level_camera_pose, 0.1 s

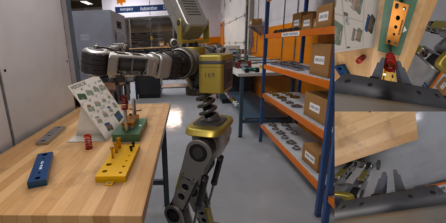R 41 200 1684, 0 100 0, 14 0 99, 18. L -205 224 1128, 0 100 0, 100 0 -7, 30. Base. Camera 1283, -1 25 97, 100 4 0
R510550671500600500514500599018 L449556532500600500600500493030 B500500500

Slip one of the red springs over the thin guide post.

L449561532500600500600500493000
